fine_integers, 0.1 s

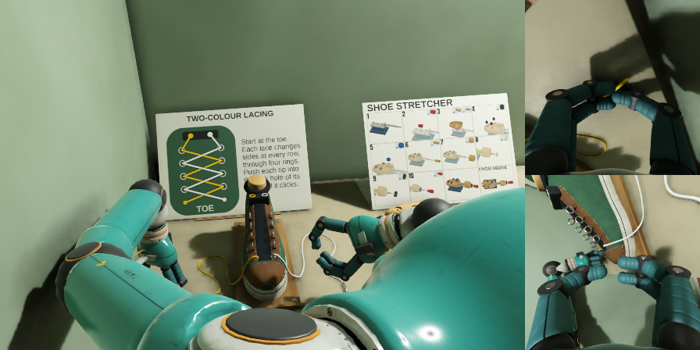R 425 -82 112, 69 52 -50, -45 -24 -86, 13, tips 0 -15 130, 12 14 130, -12 14 130. L 608 185 -1, -1 1 -100, 86 51 0, 0, tips 0 8 129, 12 -5 130, -12 -2 129. Base. Camera -125 320 613, 79 -42 -44, -49 -87 -5
42461,-8178,11154,-18751,10297,-5088,1256,0,-1540,12962,1152,1426,13031,-1151,1426,13031,60846,18491,-143,-15531,-27178,-53,0,0,822,12869,1151,-457,13001,-1152,-233,12938,0,0,0

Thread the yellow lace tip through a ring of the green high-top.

42484,-8173,11217,-18743,10287,-5101,1279,0,-1519,12955,1151,1440,13005,-1152,1440,13005,60916,18491,1194,-15554,-27184,-35,0,0,539,12748,1151,-114,12882,-1152,-70,12920,-11,26,1
